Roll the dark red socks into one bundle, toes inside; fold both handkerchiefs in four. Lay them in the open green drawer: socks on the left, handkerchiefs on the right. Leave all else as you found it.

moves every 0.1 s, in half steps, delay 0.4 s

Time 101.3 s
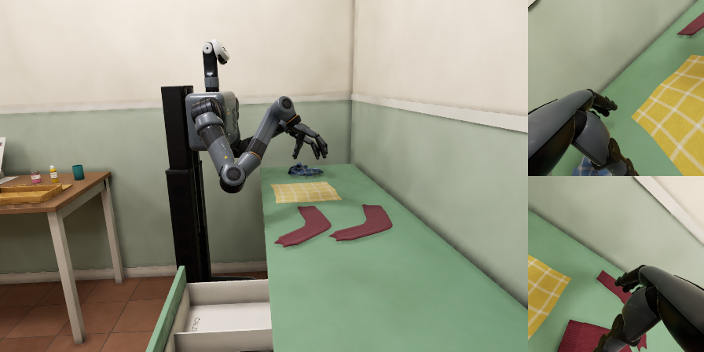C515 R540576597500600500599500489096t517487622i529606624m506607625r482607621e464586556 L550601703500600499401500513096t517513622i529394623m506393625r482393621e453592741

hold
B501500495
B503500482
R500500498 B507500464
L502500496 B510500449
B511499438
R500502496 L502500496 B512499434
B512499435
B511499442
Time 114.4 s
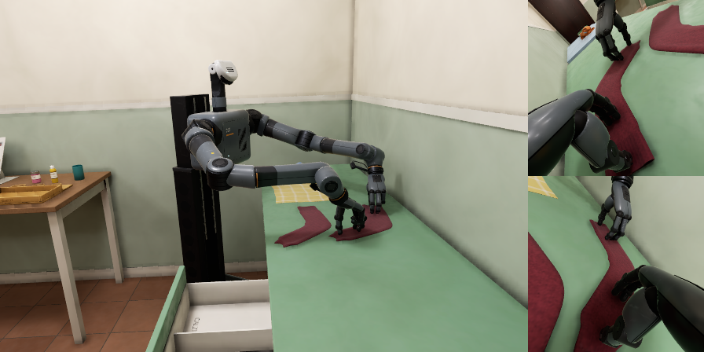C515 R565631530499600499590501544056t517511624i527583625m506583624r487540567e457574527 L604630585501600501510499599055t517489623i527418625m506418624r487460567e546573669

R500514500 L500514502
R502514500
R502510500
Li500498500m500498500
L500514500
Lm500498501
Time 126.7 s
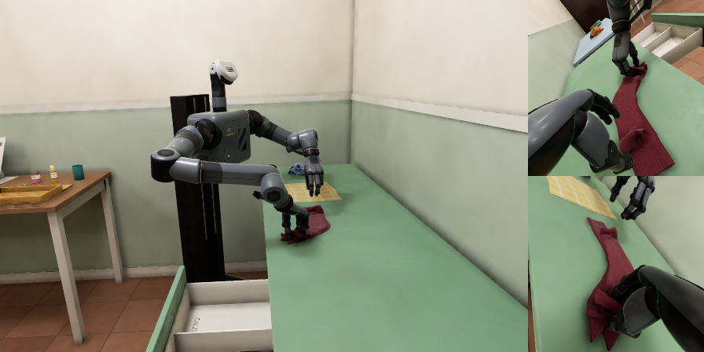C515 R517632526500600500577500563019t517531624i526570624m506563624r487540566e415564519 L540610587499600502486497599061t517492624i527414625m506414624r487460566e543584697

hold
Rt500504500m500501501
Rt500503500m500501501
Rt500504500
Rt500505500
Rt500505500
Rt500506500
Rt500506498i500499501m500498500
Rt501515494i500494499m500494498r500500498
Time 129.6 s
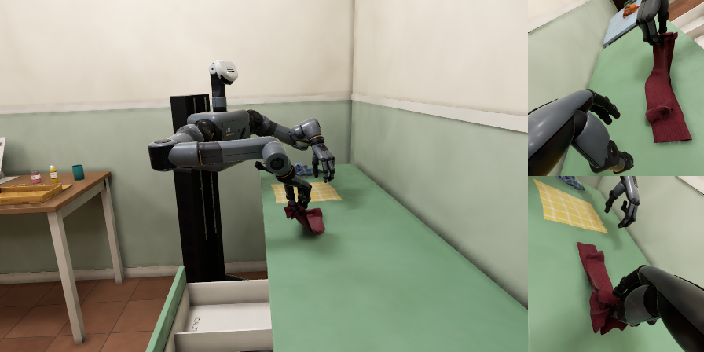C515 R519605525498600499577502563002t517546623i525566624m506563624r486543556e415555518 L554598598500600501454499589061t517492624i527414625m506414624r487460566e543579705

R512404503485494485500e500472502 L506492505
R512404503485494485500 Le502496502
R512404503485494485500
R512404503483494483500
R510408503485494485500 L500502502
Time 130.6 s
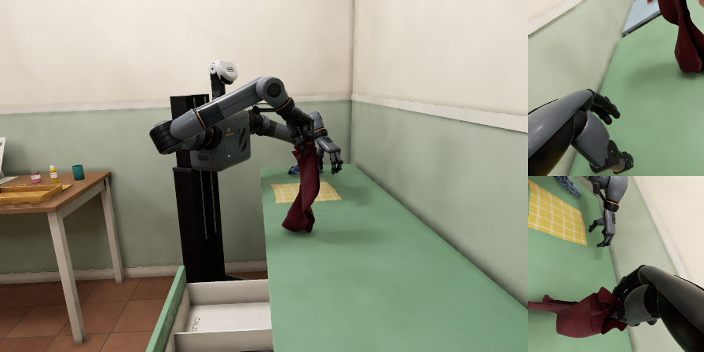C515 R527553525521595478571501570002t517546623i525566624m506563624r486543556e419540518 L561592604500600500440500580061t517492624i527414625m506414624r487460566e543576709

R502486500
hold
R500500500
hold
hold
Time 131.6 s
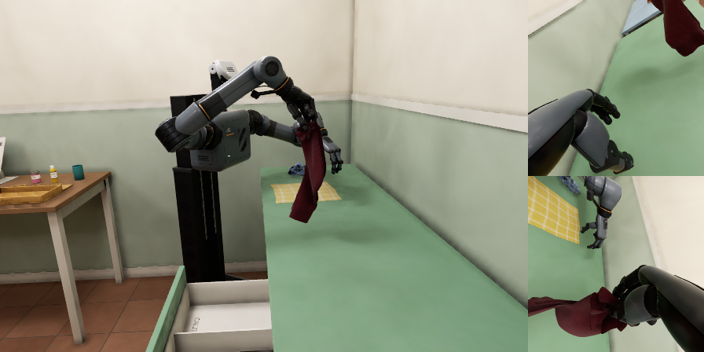C515 R529540525529591471569501573002t517546623i525566624m506563624r486543556e424539518 L561593604500600500440500580061t517492624i527414625m506414624r487460566e543576709

hold
hold
hold
hold
hold
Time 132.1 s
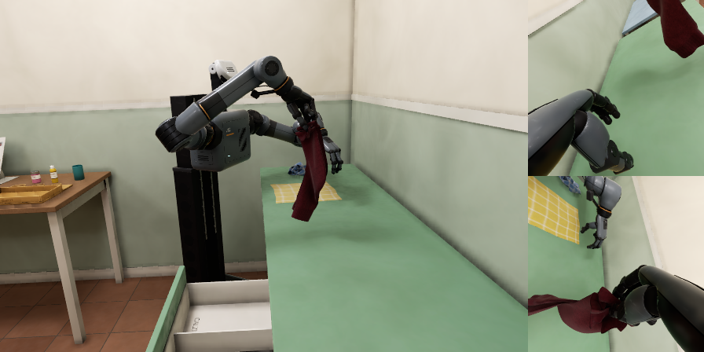C515 R529539525529591471569501573002t517546623i525566624m506563624r486543556e424539518 L561593604500600500440500580061t517492624i527414625m506414624r487460566e543576709

hold
hold
hold
hold
hold
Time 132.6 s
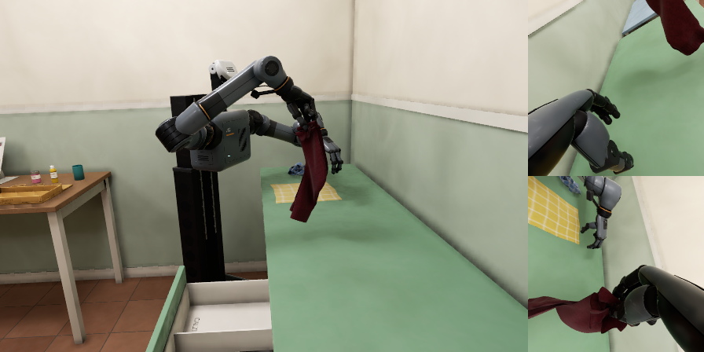C515 R529539525529591471569501573002t517546623i525566624m506563624r486543556e424539518 L561593604500600500440500580061t517492624i527414625m506414624r487460566e543576709

hold
R500520502
R502542502500500498500
R504560504
R508574505500500498500
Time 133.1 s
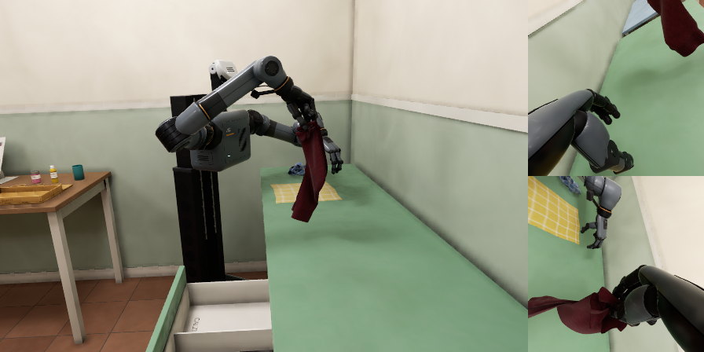C515 R529539525529591471569501573002t517546623i525566624m506563624r486543556e424539518 L561593604500600500440500580061t517492624i527414625m506414624r487460566e543576709

R515580515504500498500
R526580524510498499500
R535576531514496499500
R539570537516496499500
R539566541516496499500
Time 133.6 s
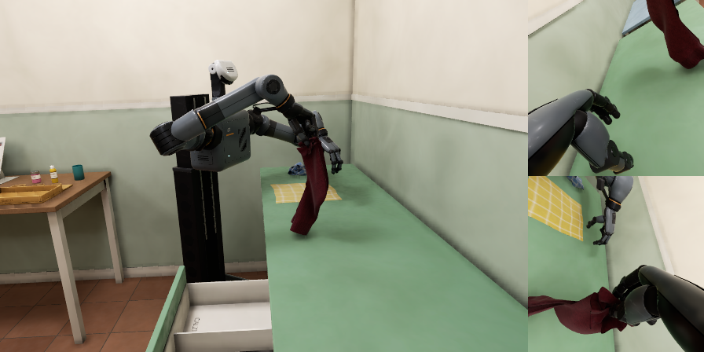C515 R531555526531591471569500573002t517546623i525566624m506563624r486543556e420541518 L561593604500600500440500580061t517492624i527414625m506414624r487460566e543576709

R541564541518496499500e534536499
R541566541518496499500e532540501
R541564541516496499500
R541566541516496499500
R541566541518496499500
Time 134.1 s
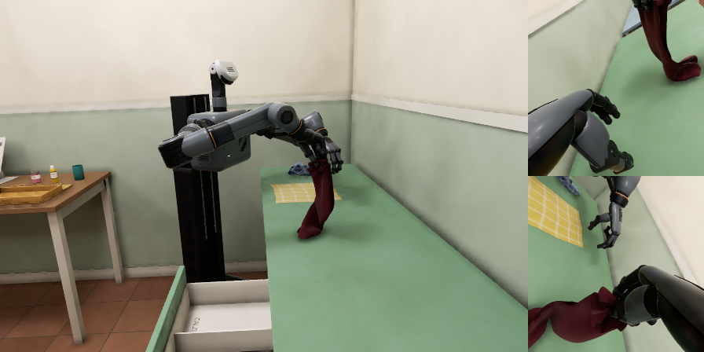C515 R541575537532594485566489574002t517546623i525566624m506563625r486543556e425552517 L561593604500600500440500580061t517492624i527414625m506414624r487460566e543576709

R541566541518496499500
R541566541518498499500
R541564541516498499500
R541560539516496497500
R537550535520496494500
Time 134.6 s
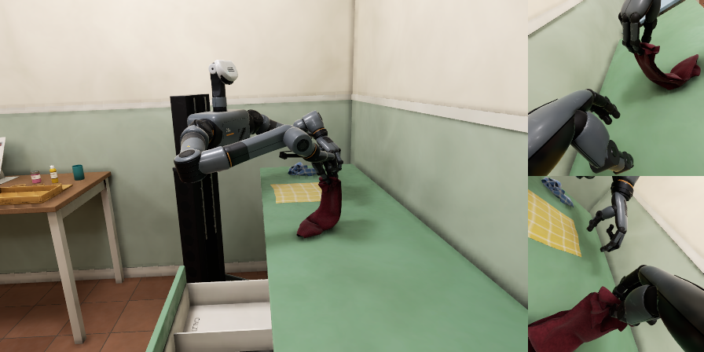C515 R552593549532595502563477574002t517546623i525566624m506563625r486543556e435564518 L561593604500600500440500580061t517492624i527414625m506414624r487460566e543576709

R531540530524498494500
R528532526525500492500
R526528526525498492500m500488495
R524528524525498492500
R520526518523500492500
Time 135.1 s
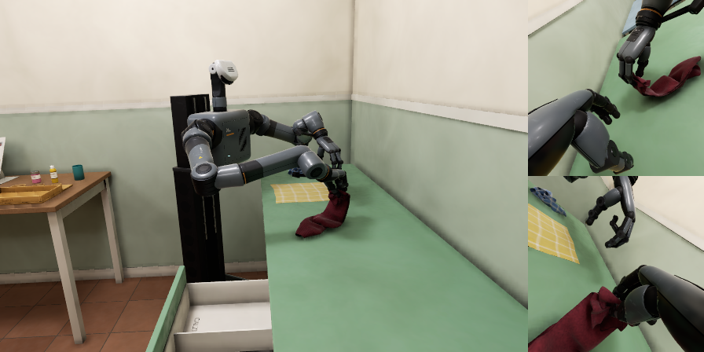C515 R563609560534592520560462570002t517547623i525566624m506563625r486543556e445578524 L561593604500600500440500580061t517492624i527414625m506414624r487460566e543576709

R511520507521500490500
R500516498517500487500e495528518
R491512491517500485500e487526515
R487510487517500485500
R487512487515500485500
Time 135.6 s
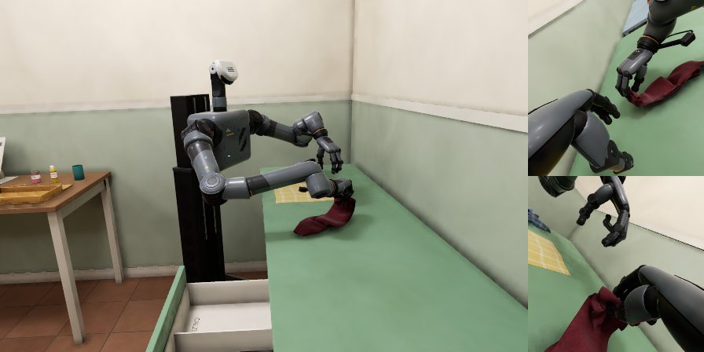C515 R570617567540582541556443560002t517547623i525567624m506563625r486543556e450589532 L561593604500600500440500580061t517492624i527414625m506414624r487460566e543576709

R487514485515500485500
R480518480513500489500
R476524474509500493500
R476524474505500494500
R480522478504498496500m500488495
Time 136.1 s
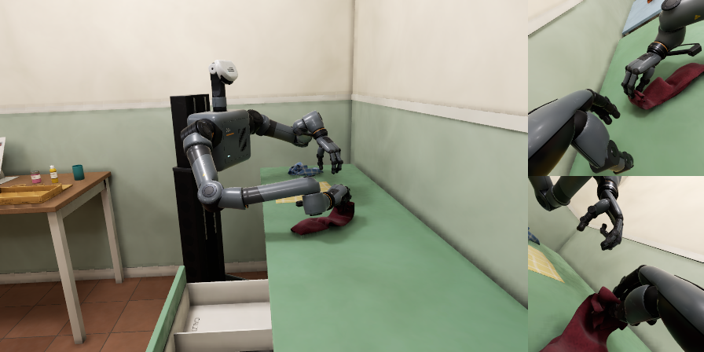C515 R567620565551569552547427550002t517547623i525567624m506564625r486543556e448597537 L561593604500600500440500580061t517492624i527414625m506414624r487460566e543576709

R487514487t502509496i500495499m500491497r500499502
Rt500492500i500498500m500498499r500499505
Rt500481500i500500501m500503499r500498509
Rt500480501r500499508
Rt500484500m500505500
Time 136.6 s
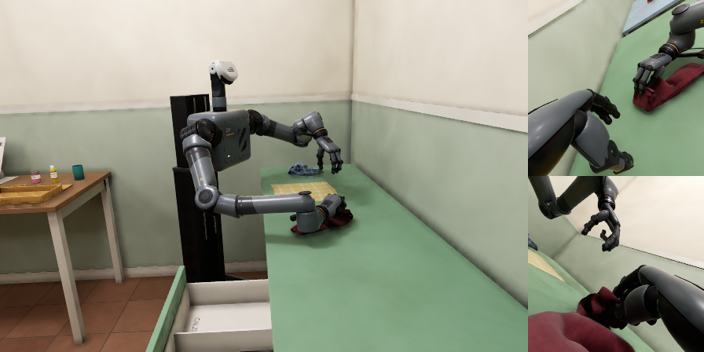C515 R562626559554562557542421545002t517547623i525567624m506564625r486543556e444602541 L561593604500600500440500580061t517492624i527414625m506414624r487460566e543576709

Rt500494500m500502500r500500502
hold
Rt500501500
hold
hold
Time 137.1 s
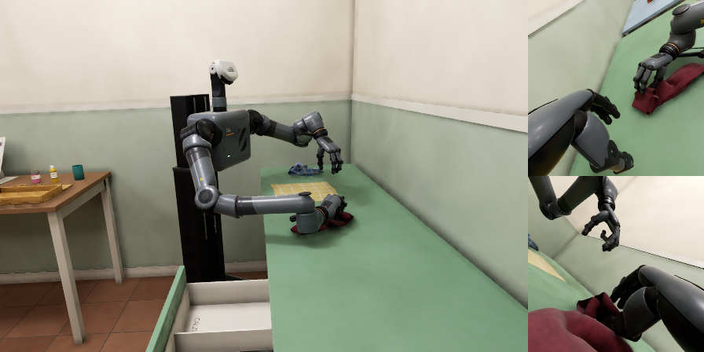C515 R562626559554562557542421545025t517526623i525567625m506567624r487541566e444602541 L561593604500600500440500580061t517492624i527414625m506414624r487460566e543576709

hold
R491486491
R480472480
R469460468
R469452462t500497500i500504499m500503500e468480473
R481454459495504506500t500492500i501509499m500509500e477468466
R499458458489508515500t500486501i501514500m500514501
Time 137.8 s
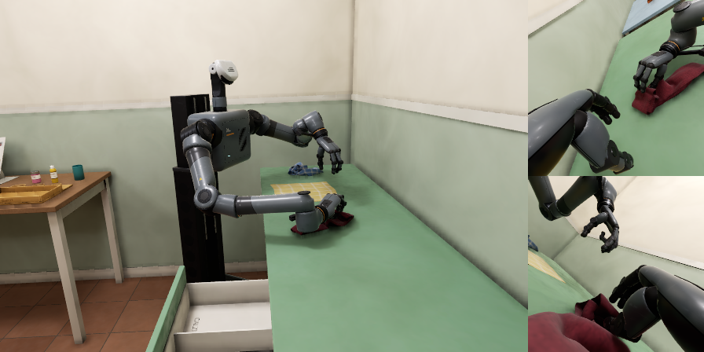C515 R560623557554562557542421545025t517526623i525567625m506567624r487541566e444602540 L561593604500600500440500580061t517492624i527414625m506414624r487460566e543576709

R516460455486510521500t500483500i502516500m500516500
R528464454484512523500t500482500i502517500m500517500
R532466451482514526500t500482500i502517500m500517500
R532466451480514526500t500485500i501515500m500515500 L500500498
R534464451480514526500 L495502484
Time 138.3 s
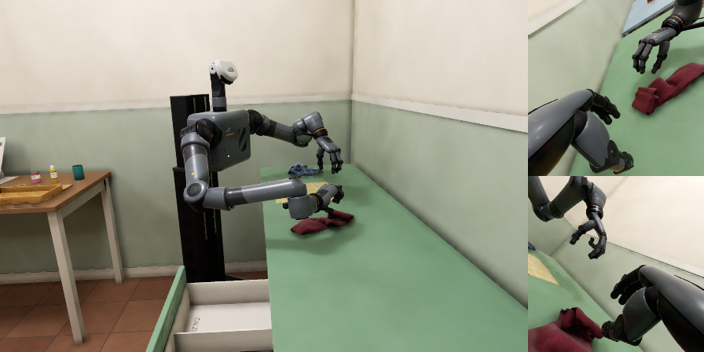C515 R556612546552569551550427547046t517516624i526578625m506579625r487541566e437595533 L561592604500600500440500580061t517492624i527414625m506414624r487460566e543576709

R534466453482514526500 L487506467500498500500
R534468451482514524500 L480510447500496500500
R532468451480514524500 L474512432500494500500
R530468453480514524500 L469514416500494500500
R531470457482512524500 L466516406500494500500
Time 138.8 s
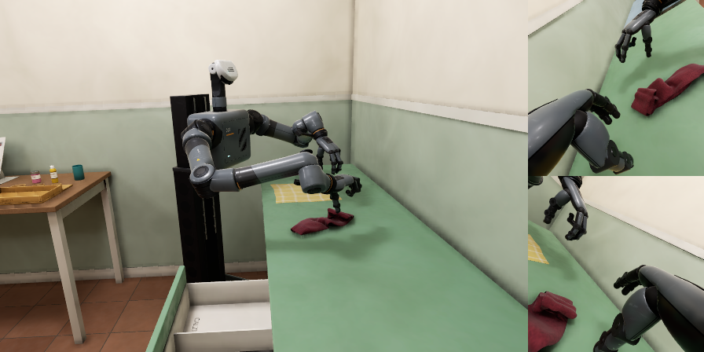C515 R565603532538587532571451550092t517493624i529601625m506601625r487541566e445579525 L560593601500600500440500580061t517492624i527414625m506414624r487460566e544576708

R527474464486510519500 L464516401498494500500
R522480472489508515500 L462518401498494500500
R514486481491506511500 L462518401500494500500
R509490487493504507500 L462516401500492500500
R503496494 L462516401498492500500
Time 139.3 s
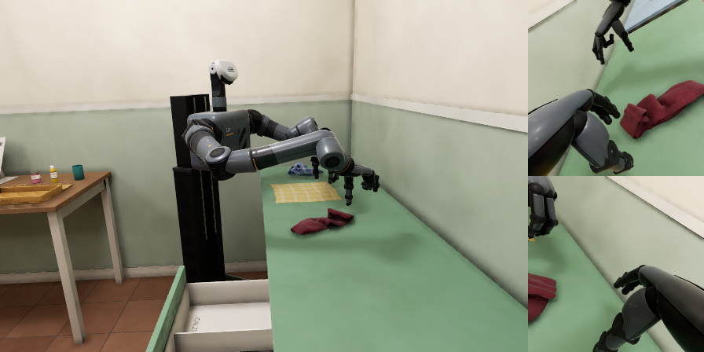C515 R573595518519597513585477547092t517493624i529601625m506601625r487541566e459565525 L552597580500600501436499577061t517492624i527414625m506414624r487460566e546578687

R502498498498502500500 L462518401498494500500
L464518403498494500500e461478413
L466516408498494500500
L472514422498494500500
L475512438
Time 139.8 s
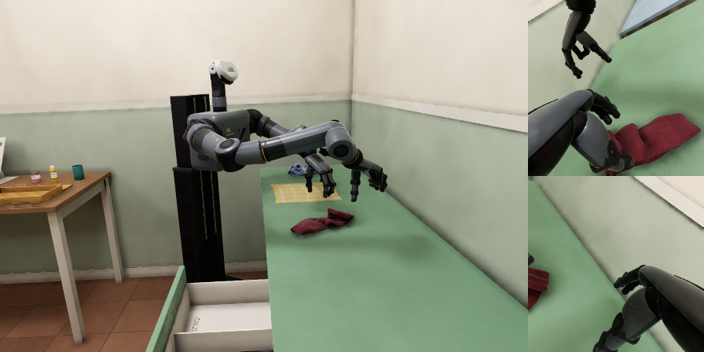C515 R576593514512599506588486545092t517492624i529601625m506601625r487541566e467559528 L542602552499600502431498572061t517492624i527414625m506414624r487460566e541577660

L484508457498498498500e475482464
L490504473498498500500e486482477
L497502486e495488490
Le500498498
hold
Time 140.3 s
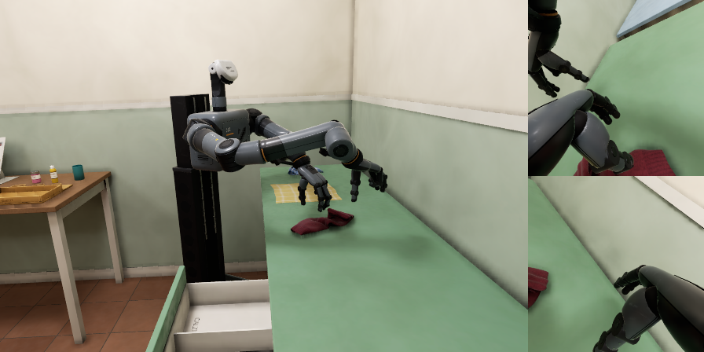C515 R576592513513599506589486544092t517492624i529601625m506601625r487541566e467559528 L533606531499600502428498569061t517492624i527414625m506414624r487460566e529571638

hold
L497510514500504500500
L496522528500510500500
L497534542500516500500
R500500502 L494542551500520500500
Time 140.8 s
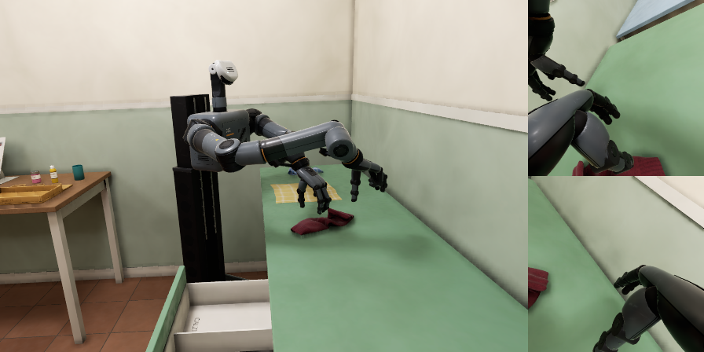C515 R576592514513599506589486544092t517492624i529601625m506601625r487541566e467559528 L533606528499600501427498569061t517492624i527414625m506414624r487460566e527569635

L494546553500522500500
L494546547500522500500
L495546533500514500500
L497546518e504516524
L499542508
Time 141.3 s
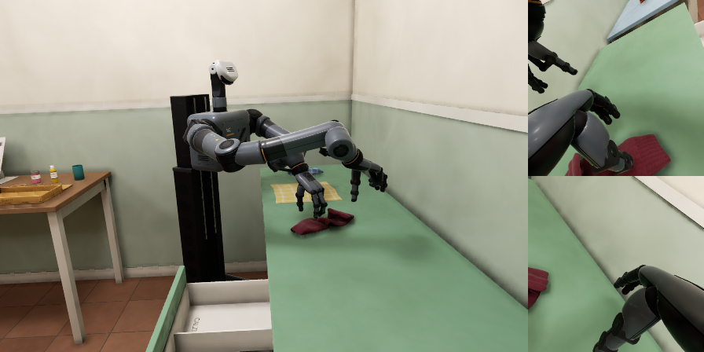C515 R576592514513599506589486544092t517493624i529601625m506601625r487541566e467559528 L532615538499600501437499578061t517492624i527414625m506414624r487460566e533576645

L500534502
L500520500
hold
hold
hold
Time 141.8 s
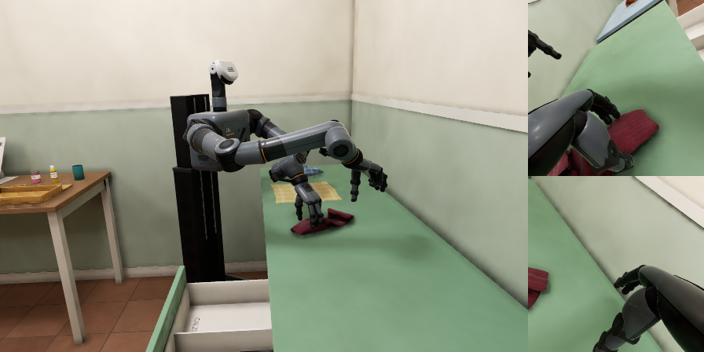C515 R576592514513599506589486544092t517493624i529601625m506601625r487541566e467559528 L531627544500600501444499583061t517492624i527414625m506414624r487460566e535582654

L500500500
L500504500
L500510500
L500514500
L500512502
L498508502
hold
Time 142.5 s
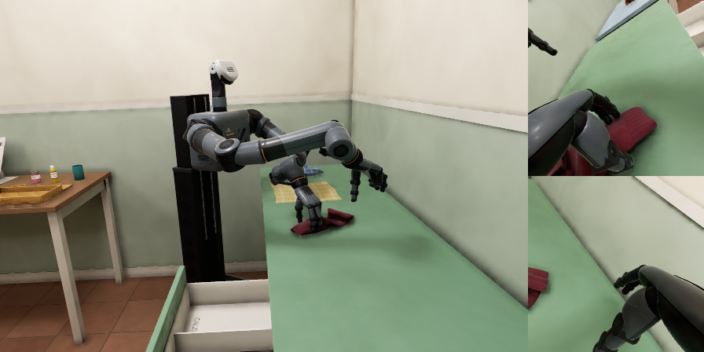C515 R576592514513599506589486544092t517493624i529601625m506601625r487541566e467559528 L531629544500600501444499583061t517492624i527414625m506414624r487460566e535583654

L500502500
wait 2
L500506500
L500510502
L500512502m500499501
hold
L500512500
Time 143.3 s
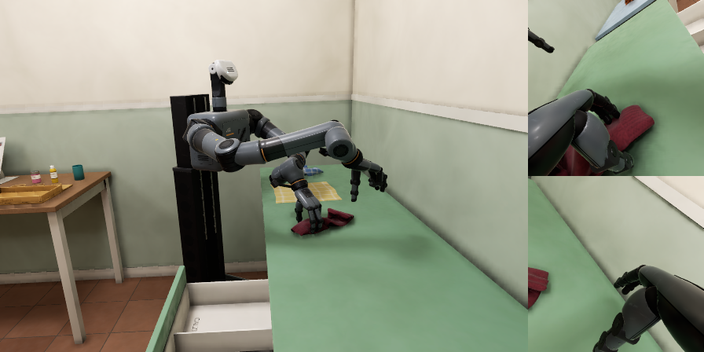C515 R576592514513599506589486544092t517493624i529601625m506601625r487541566e467559528 L531631544500600501444499583061t517492624i527414625m506414624r487460566e534584655

hold
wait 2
L500512502
L500514502502502502500t500497500i500502500m500502501
Lt500495500i500504500m500505501
Li500504500
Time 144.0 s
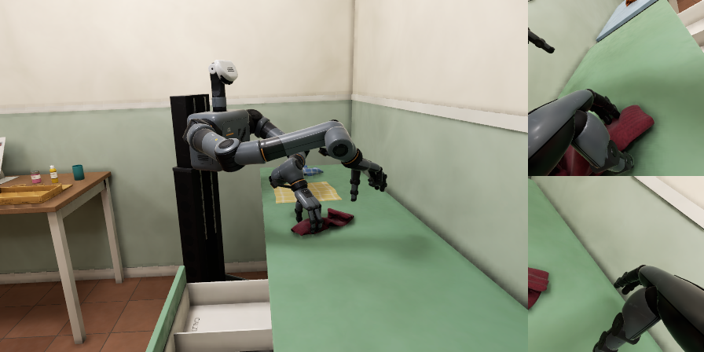C515 R575592514513599506589486544092t517492624i529601625m506601625r487541566e467559528 L531631544501600500444501583061t517493624i527414625m506415624r487460566e534585655

Lt500495500i500505500
Lt500495500i500505500m500505500
Li500505500
Lt500495500i500505500m500505500
Lm500504501
L500516502t500495500i500505500m500504501
Li500505500m500504501
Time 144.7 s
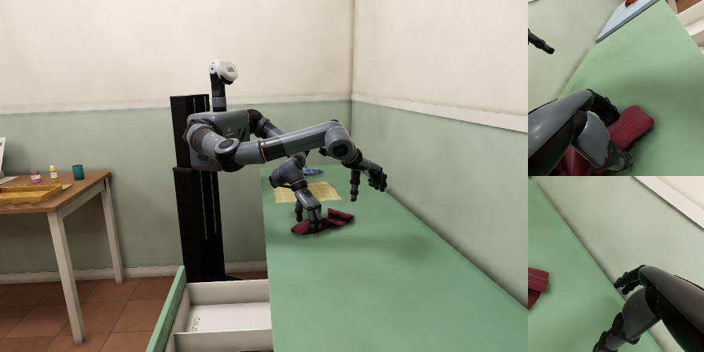C515 R575592514513599506589486544092t517492624i529601625m506601625r487541566e467559528 L531631544501600499444501583055t517490624i527419625m506418624r487460566e534585655

Lt501495500i500505500m500505500
Li499506500m500505500
Lt501495500m500505500
Lt501495500i499506500m500504501
Lt500495500i499506500m500504501
Lt500495500i499507500m500505500
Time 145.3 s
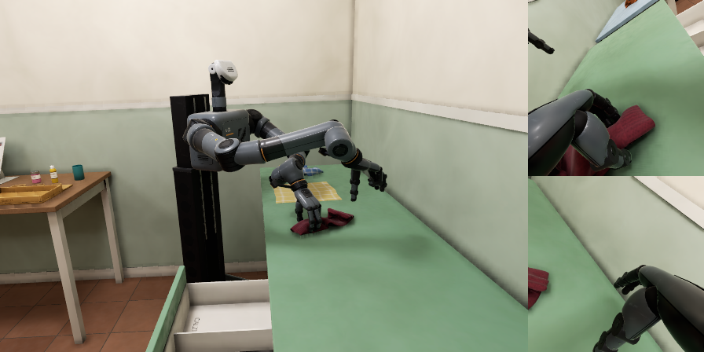C515 R575592514513599506589486544092t517492624i529601625m506601625r487541566e467559528 L531631544501600499445501583046t516486624i526424625m506424624r487460566e534585655

L500516504t500495500i499507500m500505500
Lt500494500i500505499m500505500
Lt500494500i500502499m500505500
Lt500494500m500505500
Lt500494500m500504500
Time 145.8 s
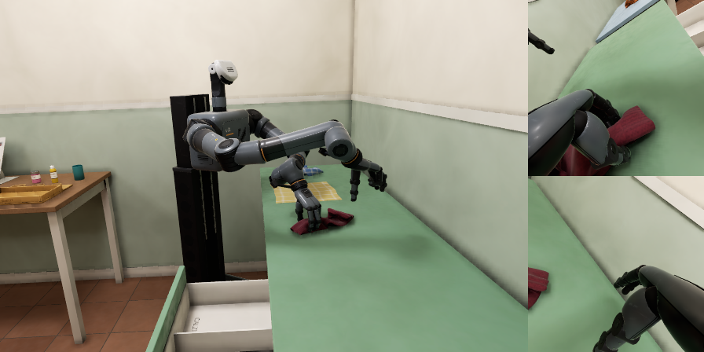C515 R575592514513599506589486544092t517493624i529601625m506601625r487541566e467559528 L531631544501600499445501583035t517482624i526429625m506431625r487460566e534585655

Lt500494499m500504500
L504514500t500493499m500504500
Li500499500m500504500
Lt500494500m500504501
L502514502t501494500m500504501
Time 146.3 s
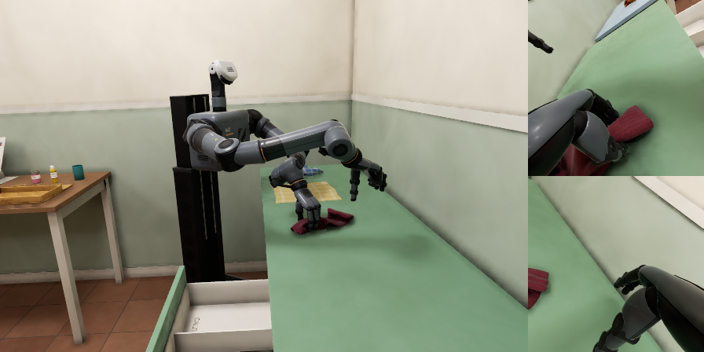C515 R575592514513599506589486544092t517493624i529601625m506601625r487541566e467559528 L530631544500600500445500583024t516476624i525432624m506438624r487460566e534585655

Lt501493500m500504501
R502502498 Lt501492499m500505500
L504516500t501491499i500499500m500505500
Lm500505500
L504516500t501490499m500504500
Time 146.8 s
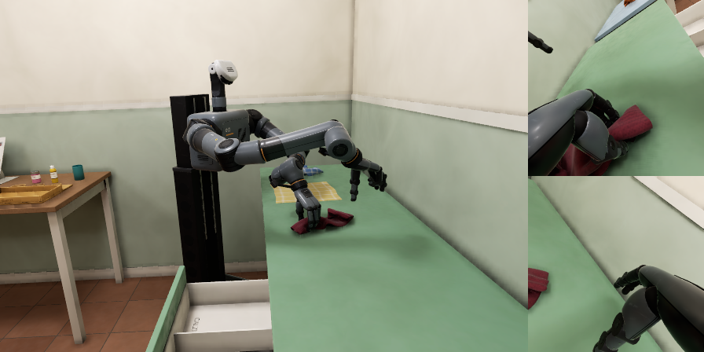C515 R575592514513599506589486544092t517493624i529601625m506601625r487541566e467559528 L531631544500600500445500583018t516473624i525432624m506445624r487460566e534584655

Li500499500
L504516500t501489499
Lt501488498
L504514500t501487498i500499500
Lt501486498
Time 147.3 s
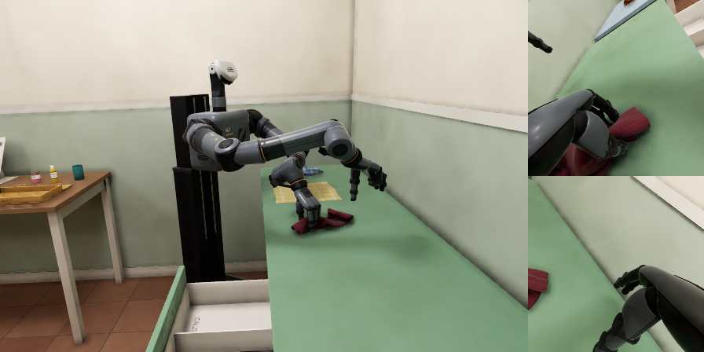C515 R575592514513599506589486544092t517493624i529601625m506601625r487541566e467559528 L530631544500600501445499583014t516472625i526431624m506452625r487460566e534584655

Lt501491498
L504516500t502483495i500504499m500506497r500500499
Lt503475491i499509498m500509495r500500497
Lt503470489i499511498m500512494
L504514500r500500497
Lt503473490r500500497
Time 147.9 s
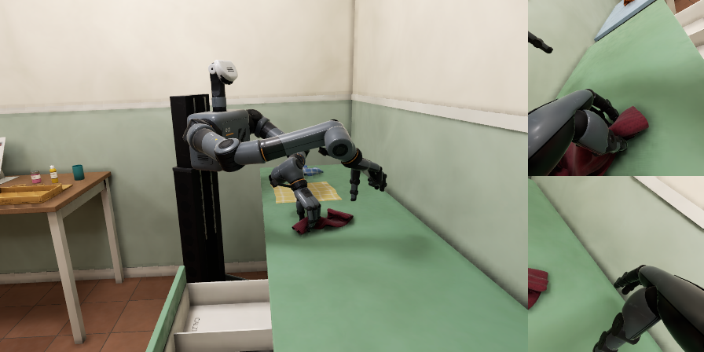C515 R575592514513599506589486544092t517493624i529601625m506601625r487541566e467559528 L530631544500600501445499583012t516469626i526429624m506451625r487460566e534584655

Li500501500m500512494r500500497
Lr500500497
Lr500500497
L504512502500498502500
L510502505497498506500r500499498
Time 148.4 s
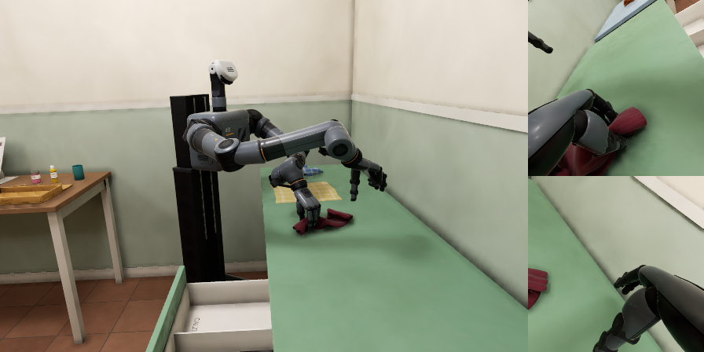C515 R575592514513599506589486544092t517493624i529601625m506601625r487541566e467559528 L530631544500600501445500583003t517465625i525440622m506451625r487460562e534584655

L519490509493500511500
L525476514489500517500i500502499r500499499
L528466518486500521500r500499499
L530462520484500523500r500499499
L532462519484500525500r500499499
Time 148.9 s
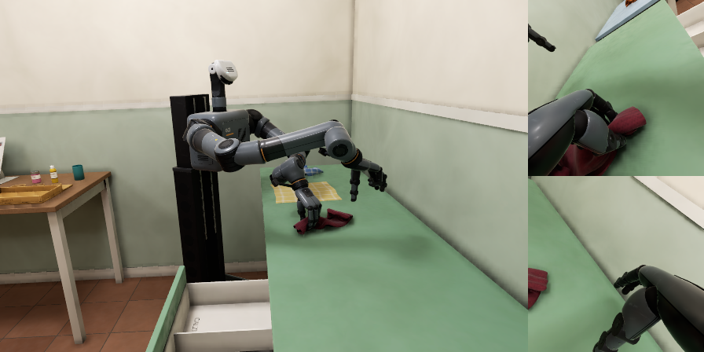C515 R575592514513599506589486544092t517493624i529601625m506601625r487541566e467559528 L532630545497600499444499583001t518463624i525440623m506450626r487459558e535585656

L532464521484500525500
L534466521484498525500
L534468523482498526500t501478491
L536472523482500526500
L538476525484500523500
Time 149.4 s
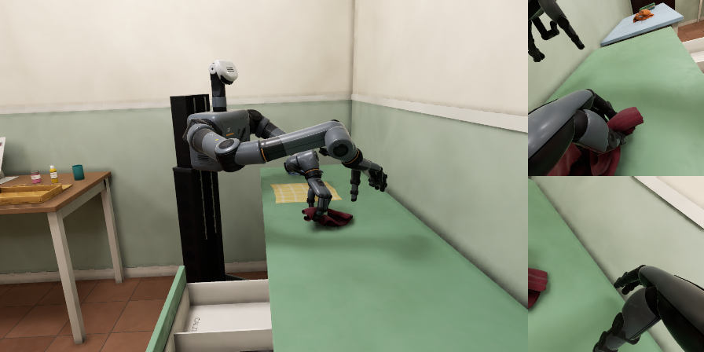C515 R576592514513599506589486544092t517492624i529601625m506601625r487541566e467559528 L539621549476596485444499583000t519461624i525439623m506449627r486458556e539586667

L540480527484500525500
L540482527482500526500e505498536
L542486529482500526500
L545488530484500525500
L543492531484500527500
